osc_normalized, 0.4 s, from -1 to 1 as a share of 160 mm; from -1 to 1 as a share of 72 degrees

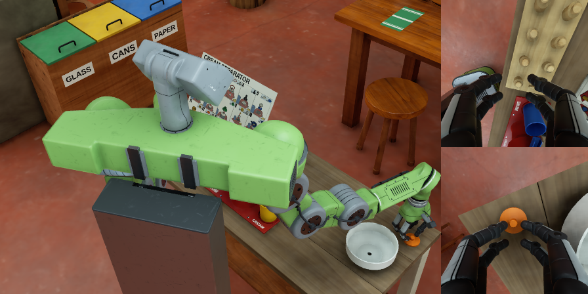R 464 -557 770, 0 0 -100, -63 77 0, 21, tips 18 -18 147, 18 18 146, -18 18 146, -18 -18 147. L 542 279 860, 0 0 -100, 95 -31 0, 42, tips 18 29 147, 18 -29 147, -18 -29 146, -18 29 147. Base. Camera -713 -381 2174, 69 27 -68, 30 -95 -7

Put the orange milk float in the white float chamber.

[-0.001, 0.001, -0.013, 0.000, 0.000, 0.000, 0.81, 0.000, 0.033, 0.000, 0.000, -0.033, -0.001, 0.000, -0.027, -0.001, 0.000, 0.033, -0.001, 0.000, 0.000, 0.000, 0.000, 0.000, 0.000, 0.33, 0.000, 0.000, 0.000, 0.000, 0.000, 0.000, 0.000, 0.000, 0.000, 0.000, 0.000, 0.000, 0.000, 0.000, 0.000]
